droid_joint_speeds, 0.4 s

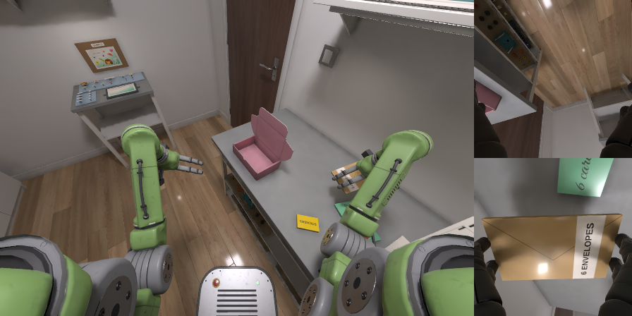R joints 38 -8 71 68 59 -145 -86, 465 -488 145, 27 -18 -94, -26 93 -26, 126, tips 18 -88 136, 18 88 137, -18 88 137, -18 -88 137. L joints 8 -36 94 72 59 -142 -41, 486 244 161, 34 0 -94, 0 100 0, 126, tips 19 99 128, 18 -103 129, -18 -101 129, -18 103 129. Torso joints 636. Base. Head 0 50. Camera 110 -1 679, 64 0 -77, 0 -100 0

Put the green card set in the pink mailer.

[-0.47, -0.45, 0.41, 0.06, -0.01, 0.01, 0.73, 0.00, 0.000, 0.000, 0.000, 0.000, 0.000, 0.000, 0.000, 0.000, 0.000, 0.000, 0.000, 0.000, 0.00, 0.00, 0.00, 0.00, 0.00, 0.00, 0.00, 0.00, 0.000, 0.000, 0.000, 0.000, 0.000, 0.000, 0.000, 0.000, 0.000, 0.000, 0.000, 0.000, 0.000, 0.000, 0.000, 0.000, 0.00, 0.00]
